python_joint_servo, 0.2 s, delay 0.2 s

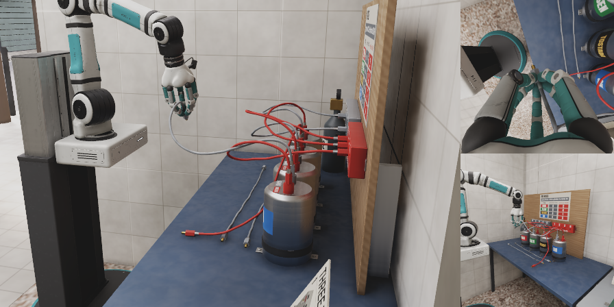R joints 20 -13 121 14 72 45, 415 -69 351, 9 21 -97, 35 -92 -17, 11, tips 0 -11 146, 12 -4 146, 9 12 146, -9 11 147, -11 -4 146. Torso joints 605. Base. Camera 867 -1380 635, -21 93 -29, 97 23 0
arm.servo_j([0.357, -0.231, 2.118, 0.249, 1.251, 0.785])
arm.gripper.move(0.011)
arm.move_thumb(0.000, -0.011, 0.146)
arm.move_index(0.012, -0.004, 0.146)
arm.move_middle(0.009, 0.012, 0.146)
arm.move_ring(-0.009, 0.011, 0.147)
arm.move_little(-0.011, -0.004, 0.146)
torso.move(0.605)
base.move(0.000, 0.000, 0.000)

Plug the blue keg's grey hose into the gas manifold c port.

arm.servo_j([0.361, -0.226, 2.116, 0.251, 1.257, 0.802])
arm.gripper.move(0.000)
arm.move_thumb(0.000, 0.001, 0.139)
arm.move_index(-0.005, 0.002, 0.135)
arm.move_middle(-0.002, -0.003, 0.135)
arm.move_ring(0.003, -0.004, 0.136)
arm.move_little(0.006, 0.002, 0.135)
